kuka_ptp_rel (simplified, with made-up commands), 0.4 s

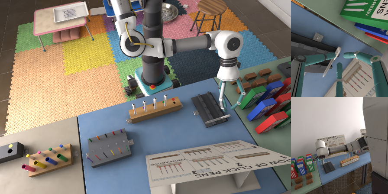R joints 42 9 -76 88 12 -86 83, 613 69 831, 50 -6 -86, 85 -15 51, 22, tips 0 -18 199, 15 9 199, -15 8 200. Torso joints 446. Camera 827 -406 1556, -50 20 -84, 43 90 -4

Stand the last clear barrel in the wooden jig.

PTP_REL {A1 0.06, A2 -0.39, A3 -0.08, A4 -1.08, A5 0.08, A6 0.38, A7 -0.14}
GRIP(21.8)
